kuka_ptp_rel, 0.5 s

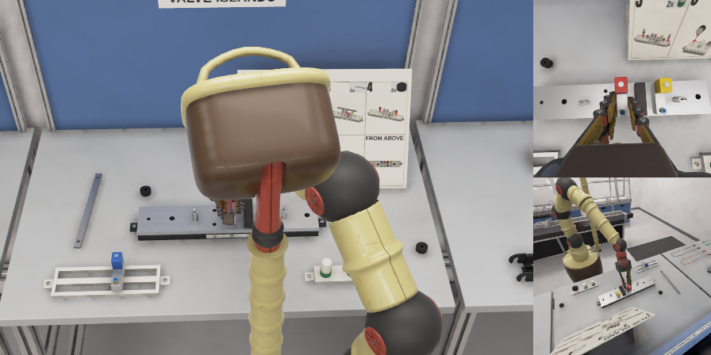R joints -27 -11 49 92 -23 31 48, 565 212 77, 40 -2 -92, -5 -100 0, 21. Torso joints 127. Base. Camera -616 262 1386, 69 -8 -72, -10 -99 1

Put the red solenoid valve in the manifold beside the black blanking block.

PTP_REL {A1 0.04, A2 0.60, A3 0.95, A4 -0.12, A5 -0.93, A6 -1.31, A7 1.06}
GRIP(13.7)
